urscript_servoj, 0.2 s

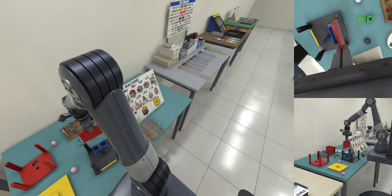R joints -4 29 97 1 54 -73, 464 33 973, 0 1 -100, 98 -22 0, 3. Torso joints 531. Base. Camera -5 92 1560, 47 -54 -70, -75 -66 0
servoj([-0.0764, 0.5074, 1.6926, 0.0102, 0.9421, -1.2798])
rq_move(247)
set_torso([0.531])
set_base([0.000, 0.000, 0.0000])

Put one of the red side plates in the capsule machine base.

servoj([-0.0839, 0.5141, 1.6998, 0.0010, 0.9237, -1.2669])
rq_move(254)
